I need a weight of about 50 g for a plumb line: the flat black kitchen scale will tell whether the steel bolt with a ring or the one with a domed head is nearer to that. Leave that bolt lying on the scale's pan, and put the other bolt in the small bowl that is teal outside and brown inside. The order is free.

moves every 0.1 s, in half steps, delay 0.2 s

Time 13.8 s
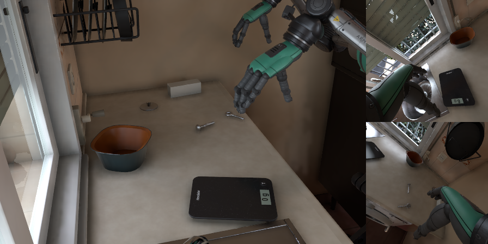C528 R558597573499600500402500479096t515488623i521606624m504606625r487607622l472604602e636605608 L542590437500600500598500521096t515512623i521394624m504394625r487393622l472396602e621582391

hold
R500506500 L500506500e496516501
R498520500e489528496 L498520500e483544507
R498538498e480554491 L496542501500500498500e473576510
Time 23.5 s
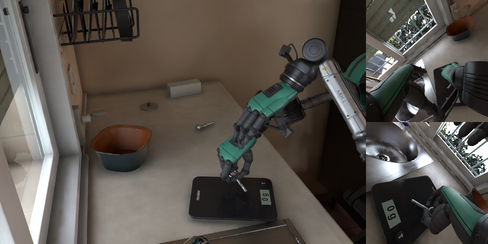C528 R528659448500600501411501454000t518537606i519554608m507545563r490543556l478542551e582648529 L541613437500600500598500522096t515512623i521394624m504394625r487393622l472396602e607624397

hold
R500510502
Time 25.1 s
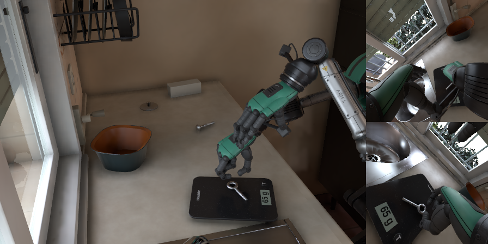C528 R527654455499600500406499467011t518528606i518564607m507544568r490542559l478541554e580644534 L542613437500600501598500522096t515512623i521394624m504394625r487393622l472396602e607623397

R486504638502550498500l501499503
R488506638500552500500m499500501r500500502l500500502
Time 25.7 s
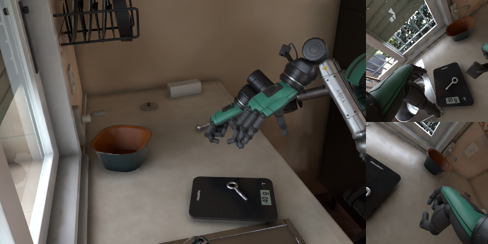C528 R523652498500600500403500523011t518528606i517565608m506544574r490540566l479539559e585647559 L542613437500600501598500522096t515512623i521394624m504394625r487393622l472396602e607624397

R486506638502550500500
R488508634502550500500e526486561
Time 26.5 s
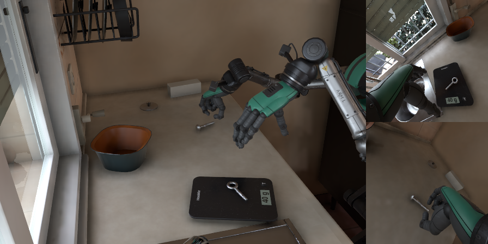C528 R518657545500600500434500575011t518528606i517566608m506544574r490540566l478539560e594643579 L542613437500600500598500522096t515512623i521394624m504394625r487393622l472396602e607624397

hold
hold
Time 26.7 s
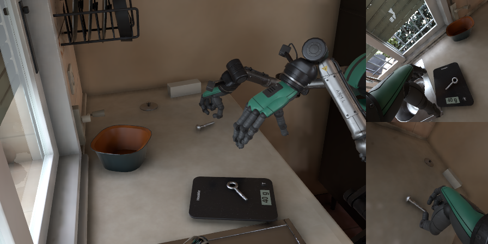C528 R518657546500600500435500576011t518528606i517566608m506544574r490540566l478539560e594643579 L542613437500600500598500522096t515512623i521394624m504394625r487393622l472396602e607624397

R479514493
R460530490500502500500
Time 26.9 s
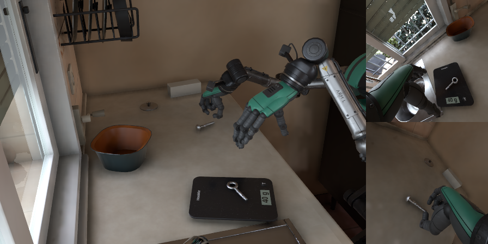C528 R518657546500600500435500576011t518528606i517566608m506544574r490540566l478539560e594643579 L542613437500600500598500522096t515512623i521394624m504394625r487393622l472396602e607624397

R460544488
R472548492500502500500
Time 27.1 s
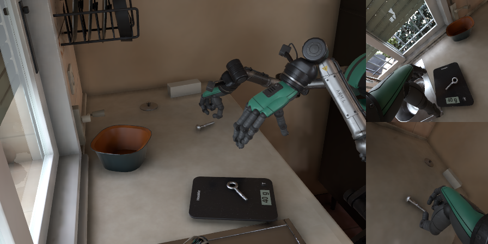C528 R517657546500600500435500576011t518528606i517566608m506544574r490540566l478539560e593643578 L542613437500600500598500522096t515512623i521394624m504394625r487393622l472396602e607624397

R489542498
R498530500
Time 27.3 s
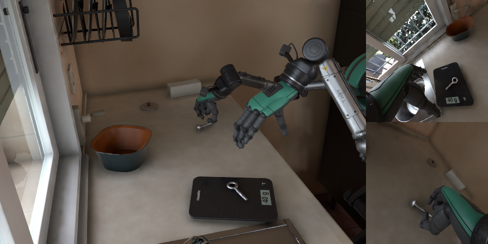C528 R512663544500600500435500576011t518528606i517566608m506544574r490540566l478539560e592645574 L541613437500600500598500522096t515512623i521394624m504394625r487393622l472396602e607624397

R500514500
hold
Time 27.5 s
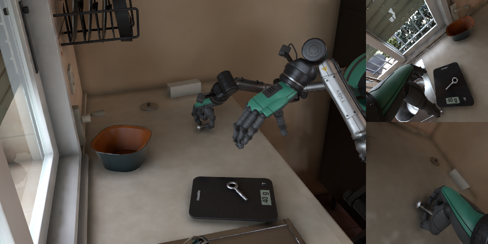C528 R511667544501600500436500577011t518528606i517566608m506544574r490540566l478539560e592647574 L541613437500600500598500522096t515512623i521394624m504394625r487393622l472396602e607624397

hold
R502504500
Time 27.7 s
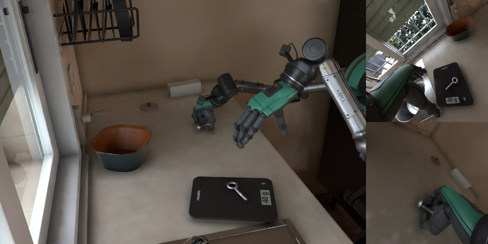C528 R511668544500600500436500577011t518529606i518565607m506544574r490540566l478539560e592647574 L542613437500600500598500522096t515512623i521394624m504394625r487393622l472396602e607624397

hold
Rt499499500i500500501
R502500500t500505500i501496501
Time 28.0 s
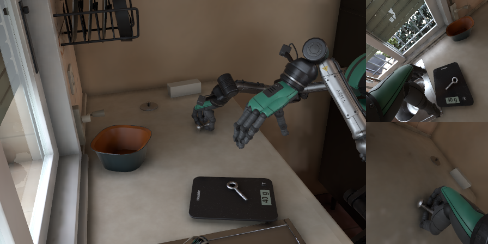C528 R511668544500600500436500577011t518529606i518565607m506544574r490540566l478539560e592647574 L542613437500600500598500522096t515512623i521394624m504394625r487393622l472396602e607624397

R500494500
R500492498t500504500i500495500
Rt500502500i500495500
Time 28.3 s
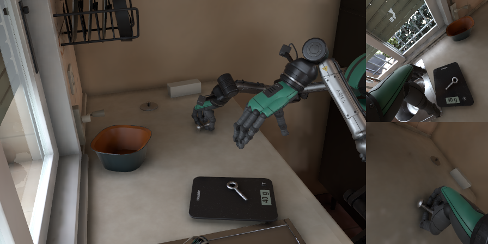C528 R511668544500600500436500577011t517529606i518565607m506544574r490540566l478539560e592647574 L542613437500600500598500522096t515512623i521394624m504394625r487393622l472396602e607624397

R502496500i500495500
Rt500501500i501495500
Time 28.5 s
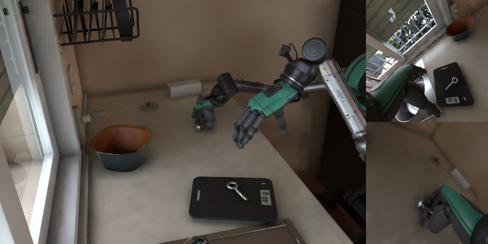C528 R511667544500600500436500577005t518533606i518562608m506544574r490540566l478539560e592646574 L542613437500600500598500522096t515512623i521394624m504394625r487393622l472396602e607624397

Rt500502500i501495500
Rt500503500i501495500
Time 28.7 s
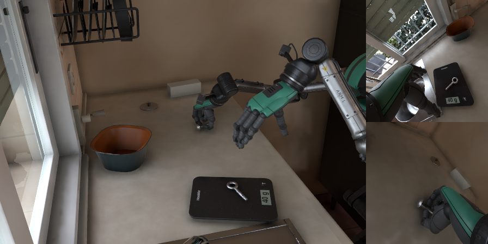C528 R511667544500600500436500577003t518534606i518559608m506544574r490540566l478539560e592646574 L542613437500600500598500522096t515512623i521394624m504394625r487393622l472396602e607624397

Rt500500499i500499499
Rt500503497i500497497m500500498r500500498l500500499
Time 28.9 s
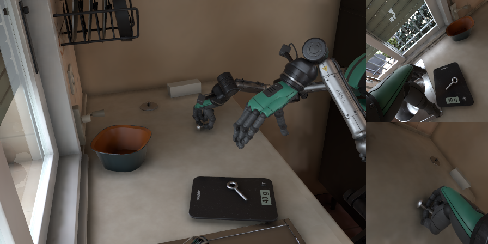C528 R511667544500600500436500577001t518534607i519556608m506544574r490540566l478539560e592646574 L542613437500600500598500522096t515512623i521394624m504394625r487393622l472396602e607624397

Rt501506496i501494495m500500497r500500497l501500497
Rt501507496m500500497
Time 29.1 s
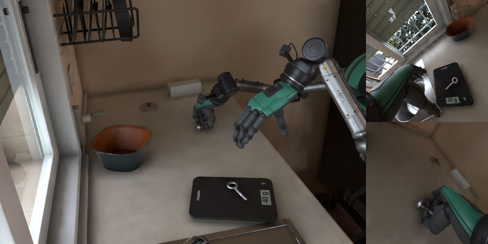C528 R511667544500600500436500577001t517534607i519556608m506544574r490540566l478539559e592646574 L542613437500600500598500522096t515512623i521394624m504394625r487393622l472396602e607624397

Rt501507497i501493497m500500497r500500497l501501497
Rm500500497r500500497l501501497
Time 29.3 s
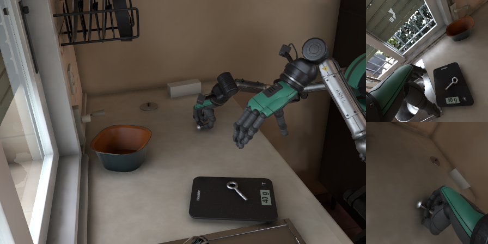C528 R511667544500600500436500577000t518535605i519555607m506544572r490540564l479539558e592646574 L542613437500600500598500522096t515512623i521394624m504394625r487393622l472396602e607624397

Rt501507498m500500497
Rm500500497r500500497l500500498
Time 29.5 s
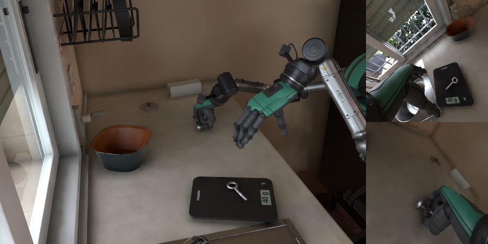C528 R511667544500600500436500577000t518535605i519555607m506544571r490540563l479539557e592646574 L542613437500600500598500522096t515512623i521394624m504394625r487393622l472396602e607624397

Rm500500497l500500498
R500496500m500500497r499501497l500500498 L501498496
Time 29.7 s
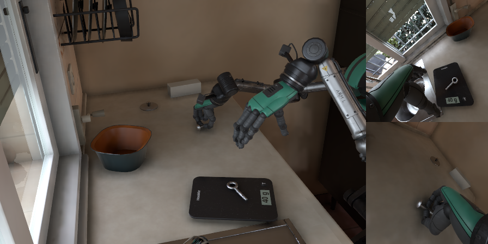C528 R511667544500600500436500577000t518535605i519555608m506544569r491540561l479540555e592646574 L542613437500600500598500522096t515512623i521394624m504394625r487393622l472396602e607624397

R500480498 L506494473e514488473
R501458494500496500500m500500497l500501498 L512488447e528476449
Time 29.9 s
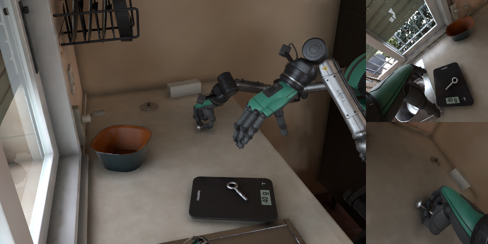C528 R511667544500600500436500577000t518536606i519555608m506544567r491540559l479540554e592646574 L542613437500600500598500522096t515512623i521394624m504394625r487393622l472396602e607624397

R503436469500484500500 L519480418500500500500e544464426
R504430439500470500500i502493496m500501498r500501499l500501499 L522476403e556460420
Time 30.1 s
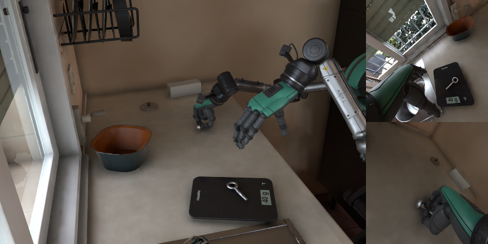C528 R511666544500600500436500577000t518536606i519555608m506544566r490541558l479540552e592646574 L542612436500600500598500522096t515512623i521394624m504394625r487393622l472396602e607623396

R502442404500460500500 L522474399e566456420
R500462380500454500500 L521476405e559464438
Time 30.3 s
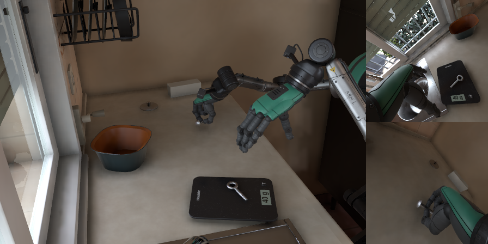C528 R511658541500600500431500572000t518536606i519555608m506544564r490541557l479541551e589643572 L544610426500600500598500522096t515512623i521394624m504394625r487393622l472396602e615618384

R502482368500452500500r500501499l500501500 L517480420e545482456
R502490364500452500500 L512486439
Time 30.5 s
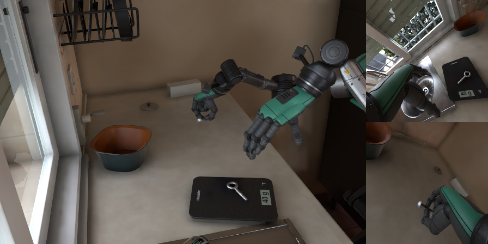C528 R511653533500600500423500564000t518536606i520555608m506545563r490542557l478541551e588642570 L546608418500600500598500521096t515512623i521394624m504394625r487393622l472396602e618615381

R502498364498454500500 L507492466
R502496366498454500500e479492437 L504496487
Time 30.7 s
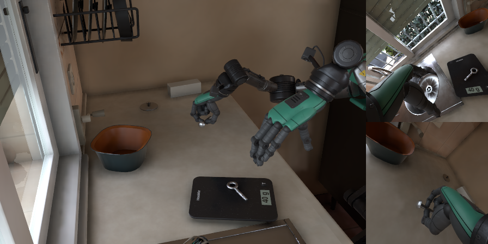C528 R512651517501600501412500547000t518536606i520555608m506545563r490542556l478542551e583641561 L548606408500600500598500521096t515512623i521394624m504394625r487393622l472396602e624613375

R502496366498454500500e481488436
R502494366498454502500e483486432
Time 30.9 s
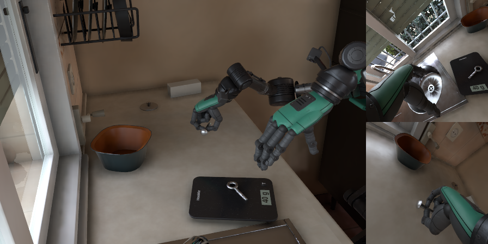C528 R511651506501600501407500536000t518536606i520555608m506545563r490542556l478542551e582641557 L548605405500600500598500521096t515512623i521394624m504394625r487393622l472396602e625613374

R502498364498452500500e488488425
R502496364498452500500e491484422
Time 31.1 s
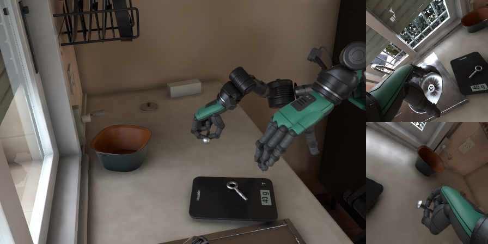C528 R512650493501600501402501520000t518536606i520555608m506545563r490542556l478542551e580639551 L548605405500600500598500521096t515512623i521394624m504394625r487393622l472396602e625613374

R502496364498454500500e495480418
R502500366498454502500e498480415
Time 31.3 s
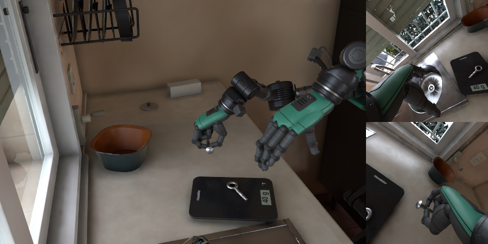C528 R512650479501600501400501504000t518536606i520555608m506545563r490542556l478542551e579638543 L548605405500600500598500521096t515512623i521394624m504394625r487393622l472396602e625613374

R502508368498454502500e504480416
R502522378498456500500
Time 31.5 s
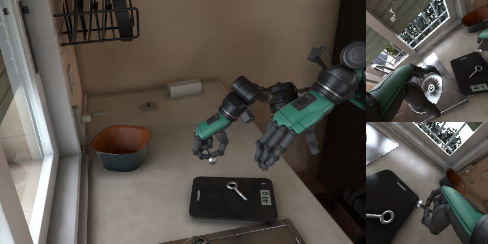C528 R512650465501600501401501488000t518536606i520555608m506545563r490542556l478542551e578636535 L548605405500600500598500521096t515512623i521394624m504394625r487393622l472396602e625613374

R501542407498466500500
R498554441498476500500
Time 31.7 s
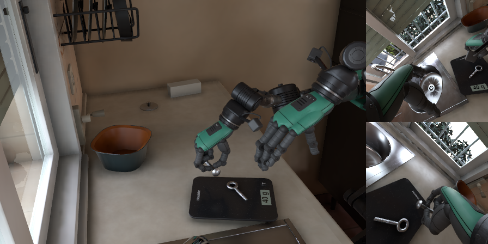C528 R512651452500600501404501472000t518536606i520555608m506545563r490542556l478542551e578634526 L548605405500600500598500521096t515512623i521394624m504394625r487393622l472396602e625613374

R498552474498488502500
R499536492
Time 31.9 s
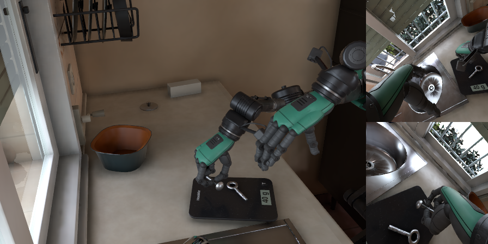C528 R513654441501600501409501459000t518536606i520555608m506545563r490542556l478542551e580633518 L548605405500600500598500521096t515512623i521394624m504394625r487393622l472396602e625613374

R500518500498500500500
hold
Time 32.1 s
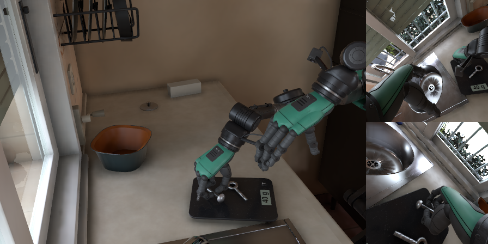C528 R512660438500600501411501454000t518536606i520555608m506545563r490542556l478542551e581635516 L548605405500600500598500521096t515512623i521394624m504394625r487393622l472396602e625613374

R500500502
hold
